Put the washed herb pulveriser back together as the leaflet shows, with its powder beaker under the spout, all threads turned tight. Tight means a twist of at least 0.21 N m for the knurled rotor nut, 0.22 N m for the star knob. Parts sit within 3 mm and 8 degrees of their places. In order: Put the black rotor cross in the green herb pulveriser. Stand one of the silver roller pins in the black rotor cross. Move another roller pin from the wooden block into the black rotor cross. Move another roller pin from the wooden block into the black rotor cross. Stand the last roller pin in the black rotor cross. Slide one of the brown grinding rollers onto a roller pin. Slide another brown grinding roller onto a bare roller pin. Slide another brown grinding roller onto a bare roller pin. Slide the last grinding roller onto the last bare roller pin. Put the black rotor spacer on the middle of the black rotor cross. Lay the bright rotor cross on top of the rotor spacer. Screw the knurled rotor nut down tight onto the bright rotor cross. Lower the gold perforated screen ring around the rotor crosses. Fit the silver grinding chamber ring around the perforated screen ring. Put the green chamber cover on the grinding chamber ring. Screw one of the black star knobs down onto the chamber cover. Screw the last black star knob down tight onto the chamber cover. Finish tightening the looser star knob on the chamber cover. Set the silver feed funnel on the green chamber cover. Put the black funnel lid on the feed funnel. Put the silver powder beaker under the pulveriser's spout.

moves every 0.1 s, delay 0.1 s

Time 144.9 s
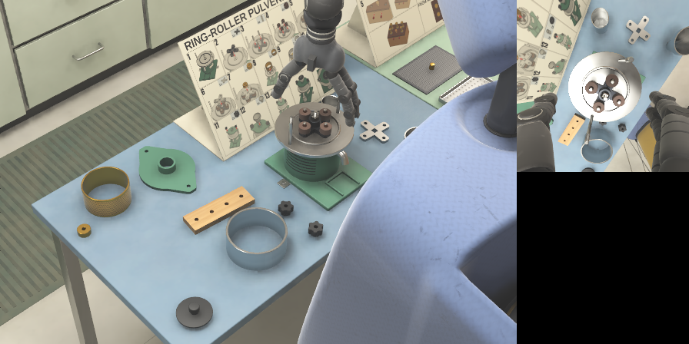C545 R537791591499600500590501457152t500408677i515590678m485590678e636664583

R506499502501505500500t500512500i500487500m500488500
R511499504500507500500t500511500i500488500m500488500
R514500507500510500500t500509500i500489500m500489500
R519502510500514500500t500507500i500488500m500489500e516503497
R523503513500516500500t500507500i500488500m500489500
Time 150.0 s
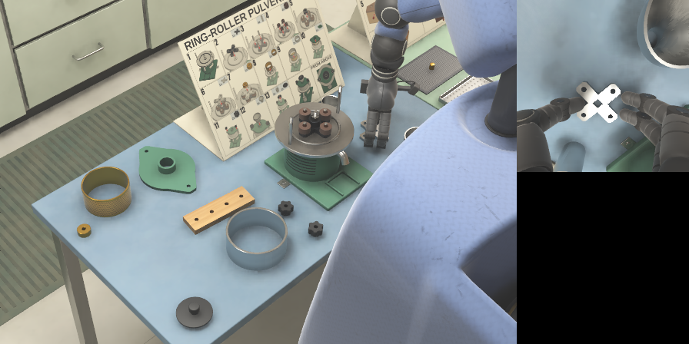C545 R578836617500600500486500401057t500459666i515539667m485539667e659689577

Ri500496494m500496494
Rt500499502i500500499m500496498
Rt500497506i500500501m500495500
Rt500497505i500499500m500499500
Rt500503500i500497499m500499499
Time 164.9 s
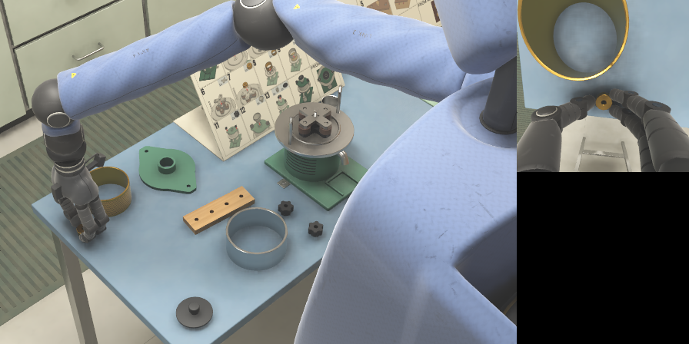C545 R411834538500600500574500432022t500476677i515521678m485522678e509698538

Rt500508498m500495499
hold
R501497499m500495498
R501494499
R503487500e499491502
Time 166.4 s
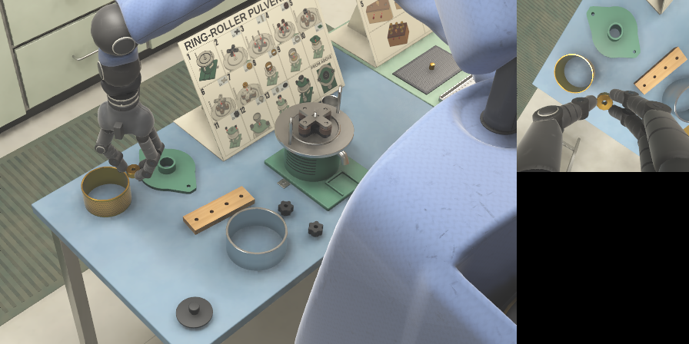C545 R442798551499600501599501483019t500479676i515520677m485521678e536662562

R544461517499477499500
R547466518499476498500
R551472520500476498500
R553481521500477499500
R555489522499477499500
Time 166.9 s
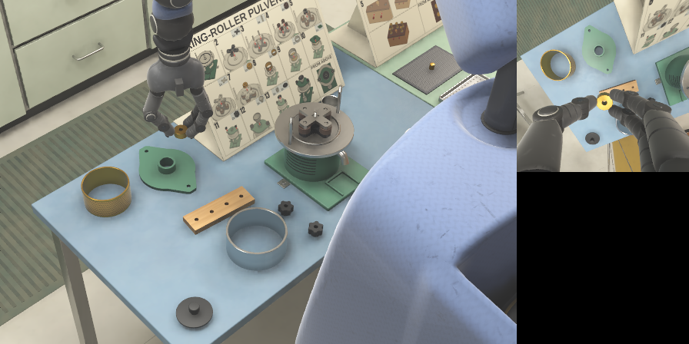C545 R468780561499600501596501527019t500479676i515520677m485521678e559641571

R556495522499477499500e546484510
R556497522500477499500
R556497522500477499500
R556498521500477499500
R556499522500477499500e545491504
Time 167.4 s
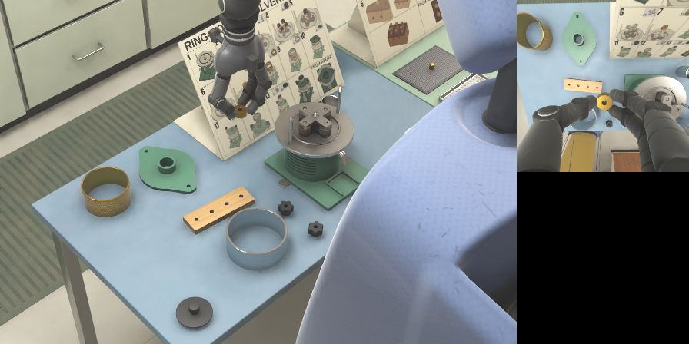C545 R498778574499600500576500566019t500479676i515520677m485521678e586631576

R556499522500477499500e544491502
R554500521500477499500e550502504
R553503519500478499500e560523509
R547508518500481500500e558537510
R536515514500485500500e546541509
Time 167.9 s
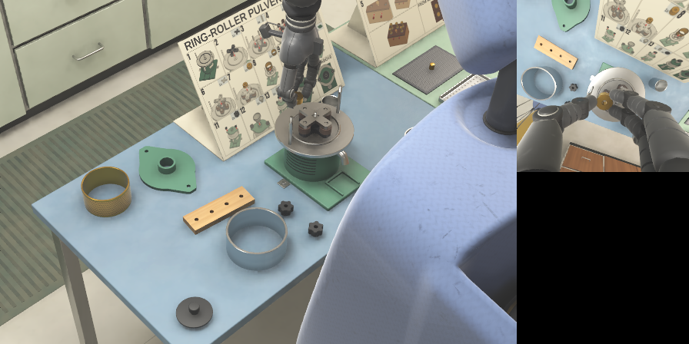C545 R528780586500600500542500591019t500479676i515520677m485521678e616632579

R523518508500490499500e529539507
R510516503e513529505
R503511500501499499500e503517503
R500505498e500509502
R500501498
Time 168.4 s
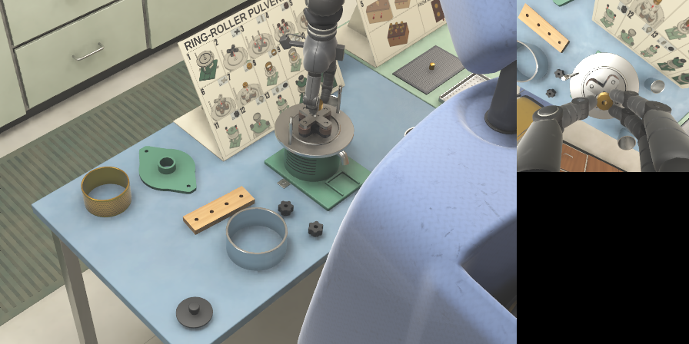C545 R537788590500600500530500595019t500479676i515520677m485521678e630647582

hold
R500499499
hold
hold
hold
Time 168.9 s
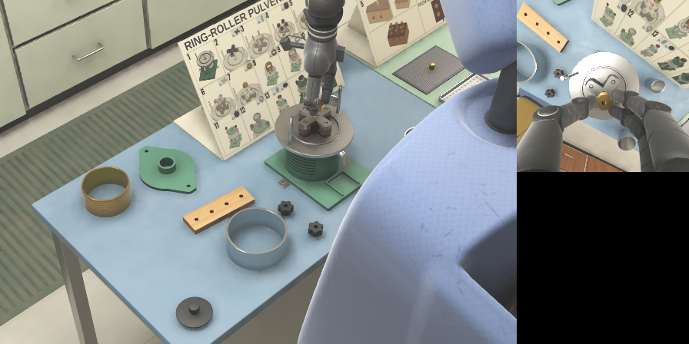C545 R537789590500600500530500595019t500479676i515520677m485521678e630648582

hold
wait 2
R500500499
R499501499
R499502499
R499502498
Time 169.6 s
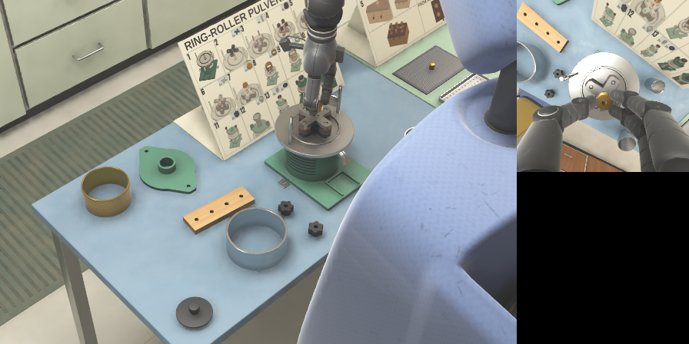C545 R537789590500600500530500595019t500479676i515520677m485521678e630648582

R500502498
R500502498
R500503499
R500503499
R500502498
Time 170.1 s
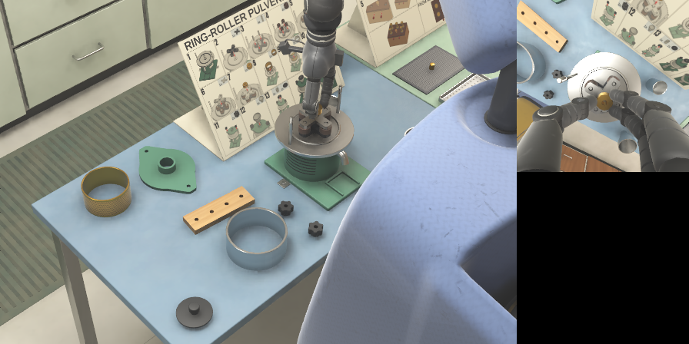C545 R537792590500600500530500595019t500479676i515520677m485521678e629650582

R500502498
R500502498
R500502499
R500501498
R500498499
R500498499
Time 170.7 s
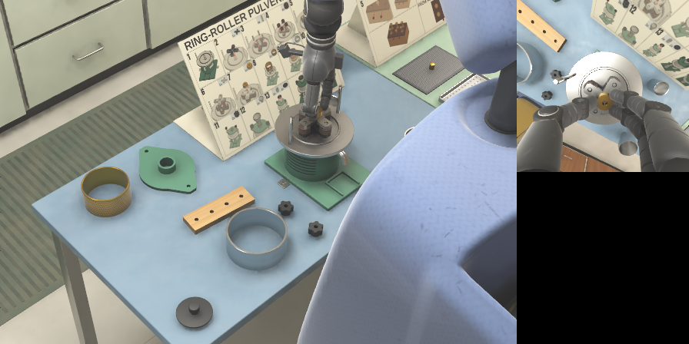C545 R537794590500600500530500595019t500480676i515520677m485521678e629651583

hold
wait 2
R499498499500512500500
R499498499500525500500
R499499499501536501500
R499499499501544500500e505510501
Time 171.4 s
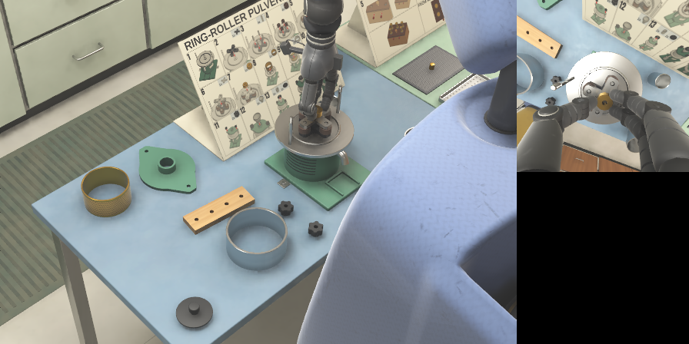C545 R537793590500600500547500588019t500479676i515520677m485521678e630653583

R499498499500548500500
R499498499500549500500
R500499499500549500500e505512501
R500499499500549500500
R500498499500549500500
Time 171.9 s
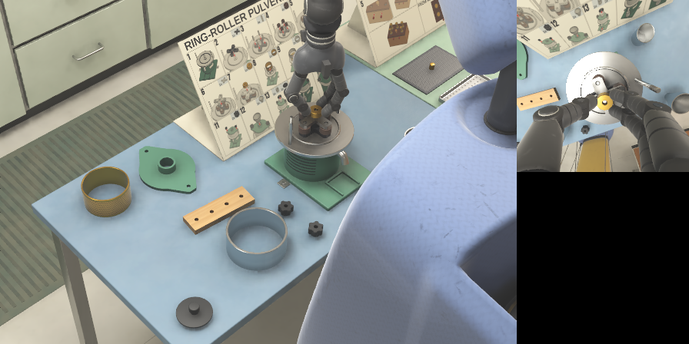C545 R537794591500600500596500528019t500480676i515520678m485521678e633658583

R500498499500549500500e505512501
R500499499500548500500
R500499499500548500500
R500498498500549500500e504511500
R500499498500549500500
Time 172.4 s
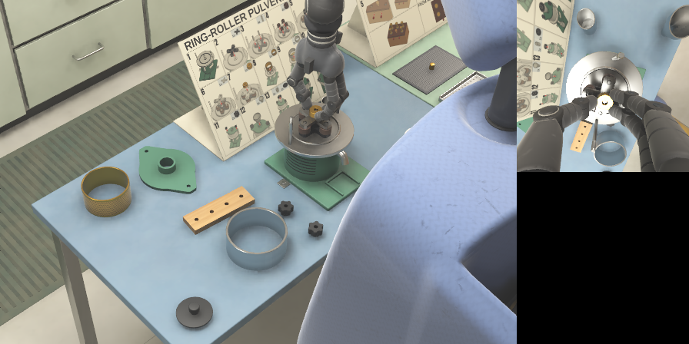C545 R537794591499600500575500434019t500479676i515520678m485521678e636664583

R500498498500549500500e504509500
R500498498500549500500
R500499497500549500500
R500499497500549500500e504508500
R500499497500548500500
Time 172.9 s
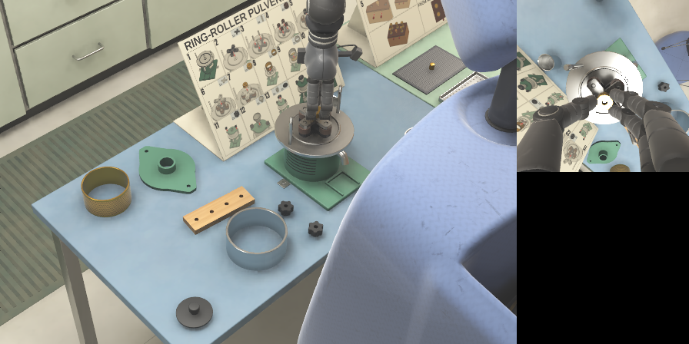C545 R538794591499600501491500400019t500479676i515520677m485521678e638669583

R500498497500547500500
R499499497499547500500e503510500
R499499498499547500500
R499498497500546500500
R499499497500546501500
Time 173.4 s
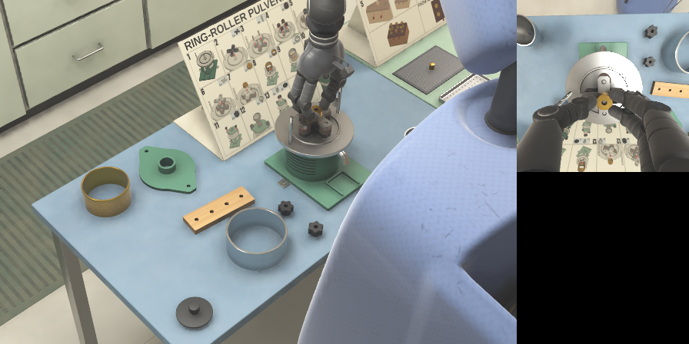C545 R538794591500600500416500445019t500479676i515520677m485520678e639673583

R499499497500547501500
R499498497500547500500
R498498498500546500500
R498499498500546500500
R498499498500547501500e500499500
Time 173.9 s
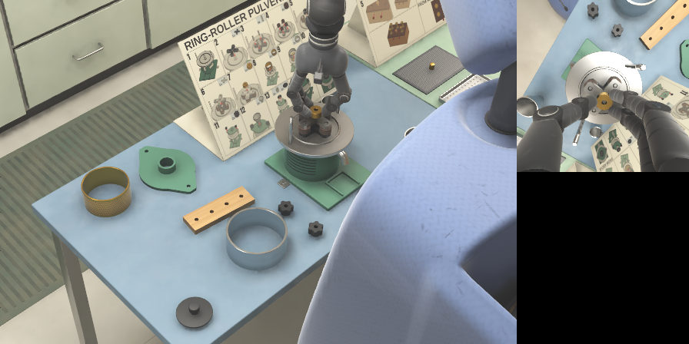C545 R538794590500600501405500530019t500479676i515520677m485520678e641679583

R498499498500547501500
R498499498500546500500
R498499498500543500500e500507500
R499499498500527501500
hold
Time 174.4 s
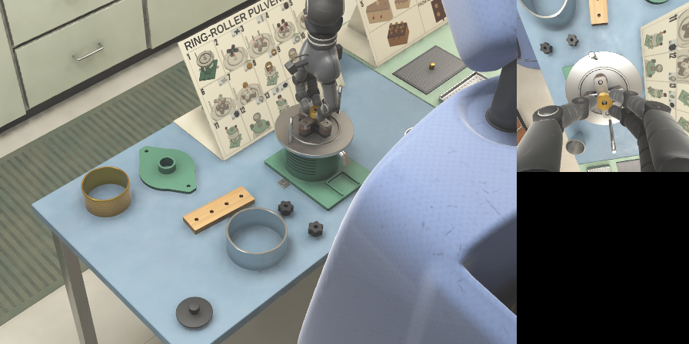C545 R538794590500600500461500592018t500479676i515520677m485520678e640680583

R499498498500501500500
hold
hold
R499499499500499500500t500507498i500496499m500495499e500498500
R499499499501497500500t500502499i500499499m500498499e497494501
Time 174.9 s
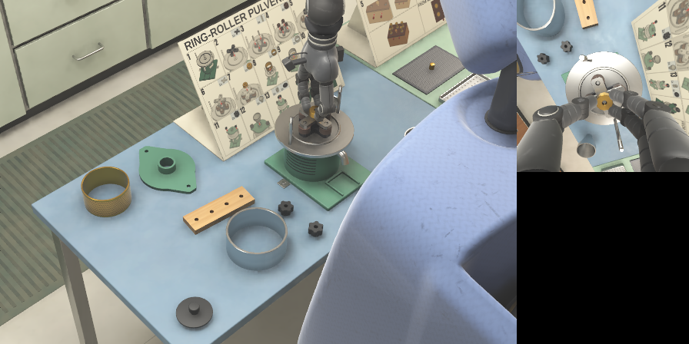C545 R538794590500600500469500595018t500479676i515520677m485521678e641680583

R499499499501495500500t500499500i500501500m500501500e497490501
R499499499500492500500t500498500i500502500m500502500
R500499499500484500500t500497500i500503500m500504500
R500499499500475500500t500496500i500505500m500505500
R501498499500464500500t500495500m500505500
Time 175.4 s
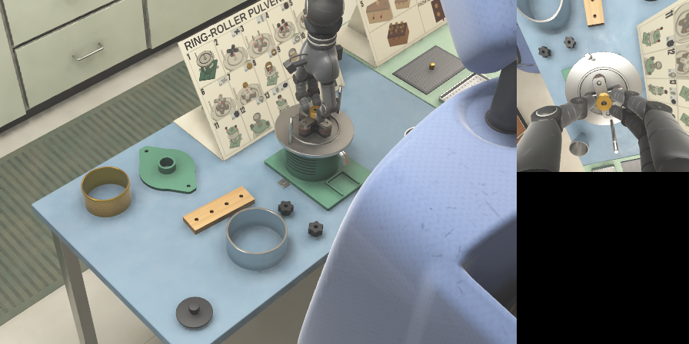C545 R538794590500600500455500589024t500476676i515522677m485523678e639677583

R501498499500456500500i500504501m500503500
R501498499500453500500t500498500
R500498499500452500500e499496500
R500498499500451500500
R500499499501452500500e498493500
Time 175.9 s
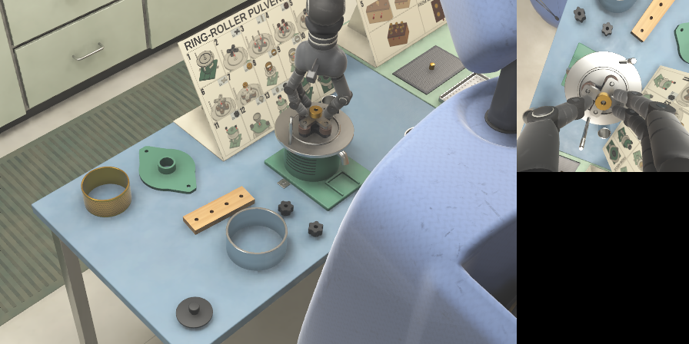C545 R538794590500600500405500530033t500471677i515527678m485527678e640675583

R500499500501452500500
R500498500500452500500
R501498500500452499500e497494500
R500498500501451499500
R498498499500451500500e496492501
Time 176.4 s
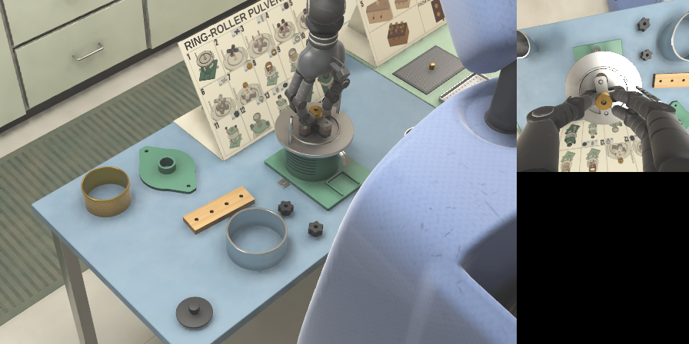C545 R538794591500600500418500442033t500471677i515527678m485527678e638671583

R498498499500452500500
R499499500500452500500
R499500499500452500500e497493500
R498497499501452500500
R499498498501452500500
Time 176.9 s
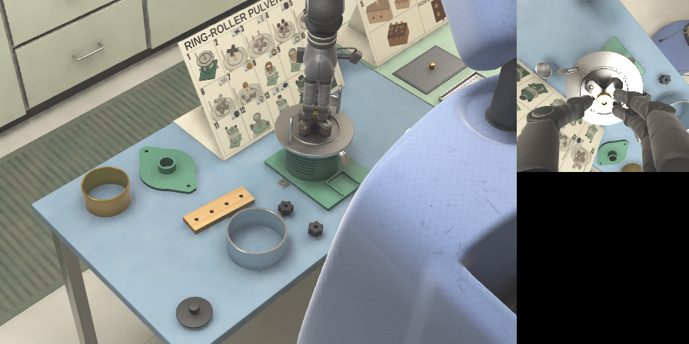C545 R538794591500600500488500401033t500471677i515527678m485527678e636666583

R499498498500452500500e495493500
R499498498500451500500
R498498498500451500500e494492500
R499499498500452500500
R499498498501452500500e494489499
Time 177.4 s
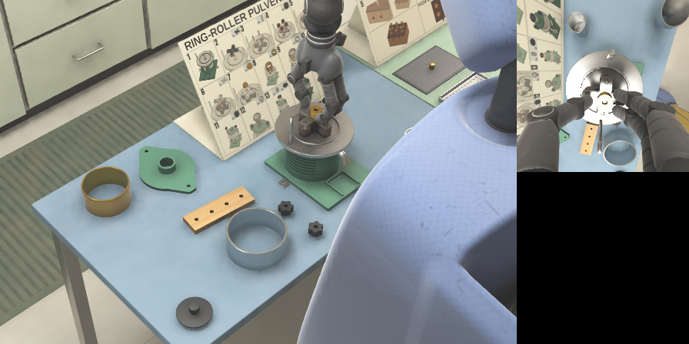C545 R537794591500600500578500437033t500471677i515527678m485527678e634661583

R499498497501452500500
R499498497500452500500
R500498498500452499500
R500498498500452500500e493491500
R500499497500452500500
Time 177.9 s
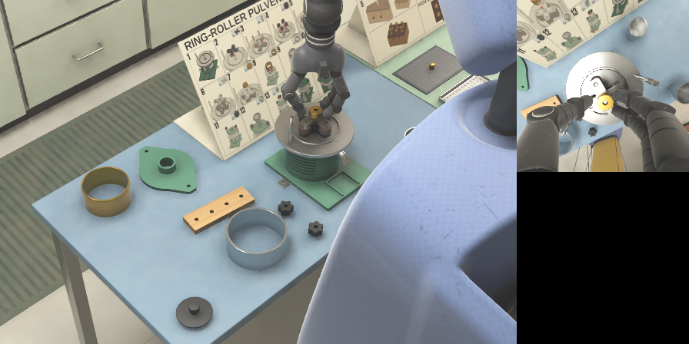C545 R537794591500600501597500523033t500471676i515527678m485527678e631655583

R500498497500452500500
R501499497500452500500e494489498
R501498498500452500500
R501498498500455500500
R500498498500472500500
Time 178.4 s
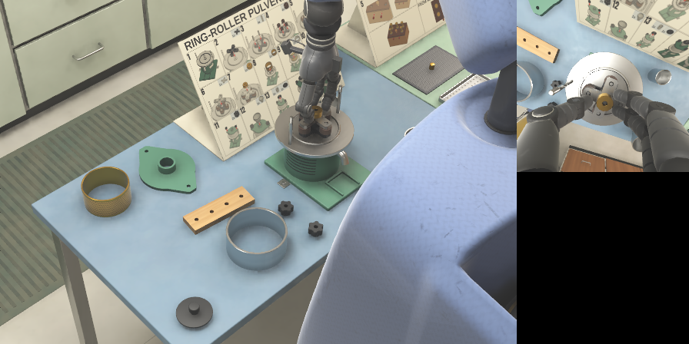C545 R537794590500600500541500591033t500471676i515527678m485527678e627648582

R500498498500490500500
hold
R500499499
hold
hold
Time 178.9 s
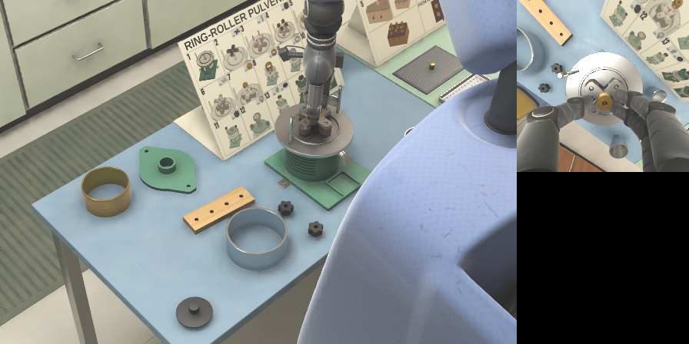C545 R537794590500600500516500599033t500471676i515527678m485527678e627647582

hold
R500498499501502500500t500505500i500495500m500495500
R500497499501503500500e504508501
R500497498500505500500t500505500i500495500m500495500e507514502
R499499498500509500500t500505500i500495500m500495500e507517503
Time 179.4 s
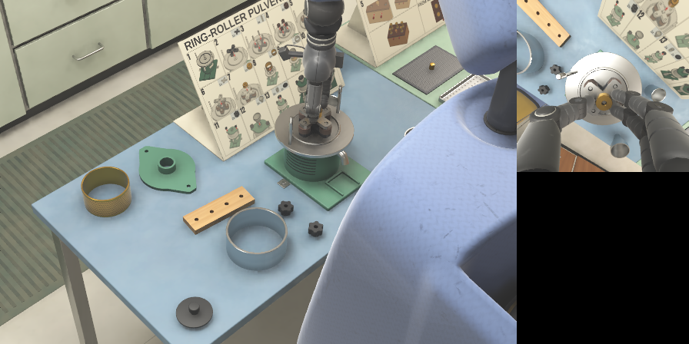C545 R537794590500600501520499598025t500476676i515523678m485524678e628648582

R499499499500517500500t500505500i500495500m500499500
R499499499500527500500t500505500i500494500
R499499499500537500500t500502499i500499499m500497499
R499499499500545500500t500505498i500497498m500493498e503511501
R500499499500548500500t500508496i500494497m500490497
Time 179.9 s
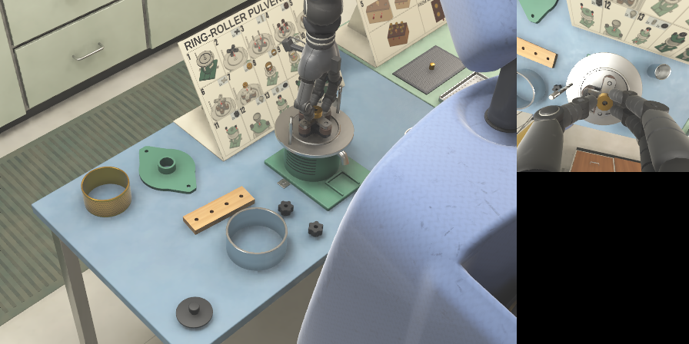C545 R537794590500600500564500577020t500479677i515519678m485523679e631654583

R500499499500549500500t500509497
R500498499501549500500t500509497i500493498
R500498499501549500500m500491497e503511501
R500498499500549500500
R500498499500549500500
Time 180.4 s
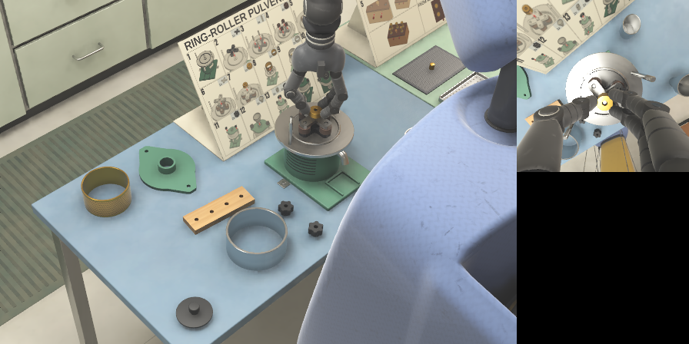C545 R537794591500600501600500504018t500480676i515519678m485522678e633660583

R500499499500548500500e503509500
R500498498500546500500
R500498498500546500500e500502500
R499499498501547500500
R499498498501548500500
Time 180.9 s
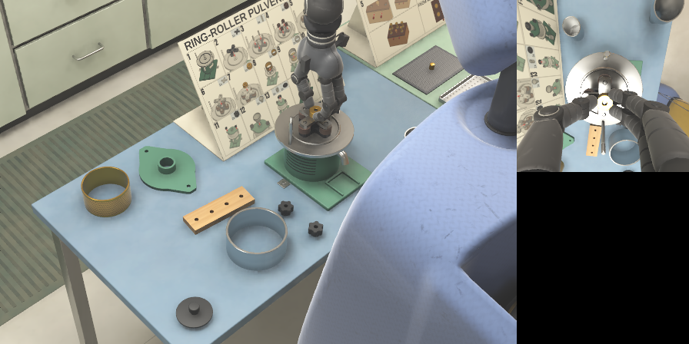C545 R538794592500600500565500424018t500480676i515519678m485521678e635663583

R499498498500549500500e505511501
R500499498500549500500
R499499498500549500500e503510500
R499498498500549501500
R499498498501548501500e506510499
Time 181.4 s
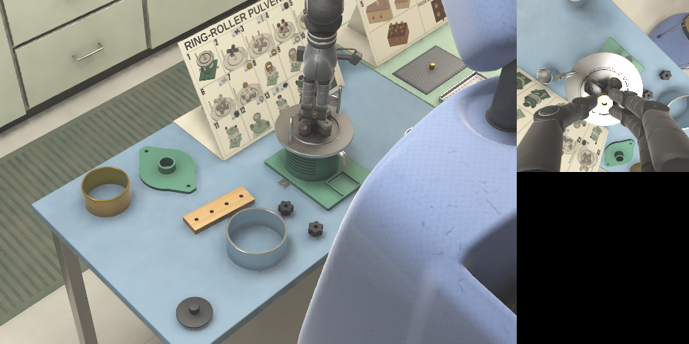C545 R538794591501600500470500405018t500479676i515519678m485521678e636668584

R499499498501547500500
R498498498500547500500
R498499498500547500500e504508501
R498499498500547501500
R498499498500547501500
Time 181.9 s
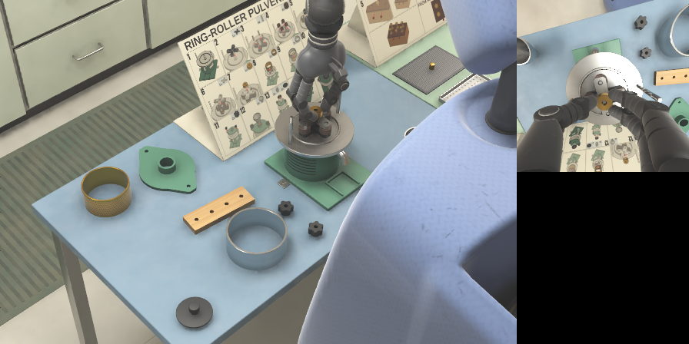C545 R538794591501600500407501464018t500479677i515518678m485521678e638672583

R499498498501546500500e503509500
R498499499501546500500
R498499499500547501500e503506500
R498498498500547501500
R498499498500547500500t500510496i500495498m500494498
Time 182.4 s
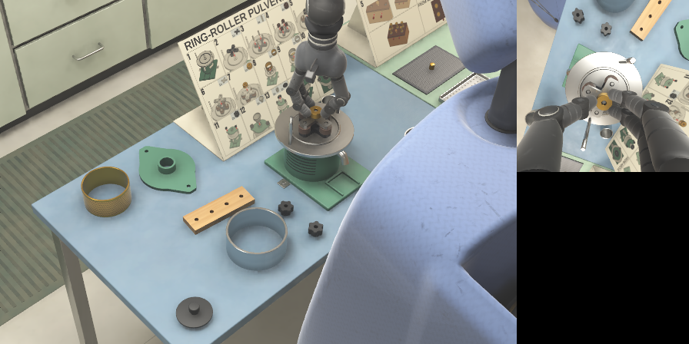C545 R538794590500600500413500549018t500479677i515518678m485520678e640676583

R498499499501547500500
R498499499501545500500
R499498499500531501500e502503500
hold
R499498499501502500500
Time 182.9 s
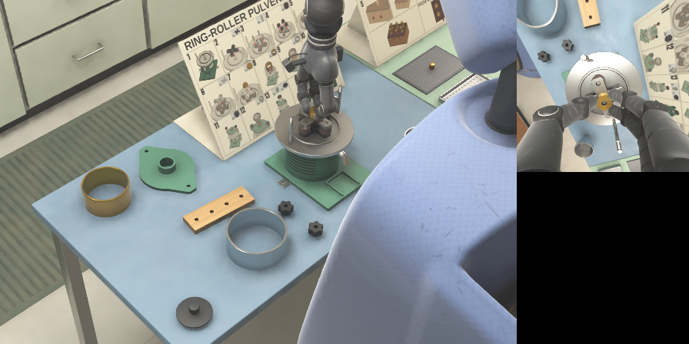C545 R538794590500600500467500595018t500479676i515518678m485521678e640679583

hold
hold
R500499499500498500500t500508497i500496499m500494499
R500499499500497501500t500504499i500498500m500498500e501494500
R500499499500495501500t500499500i500501500m500501500e500490501
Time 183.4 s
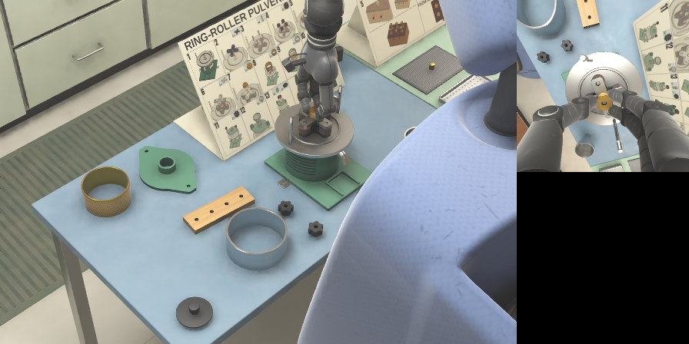C545 R538794590500600500467500594018t500479676i515518678m485521678e640679583

R500499499500492500500t500498500i500502500m500502500e498490501
R500499499500484500500t500497500i500503500m500504500
R500498499500475500500t500496500i500504500m500504500
R501499499500464500500t500495500i500506500m500505500e499494500
R501498499501456500500m500503500
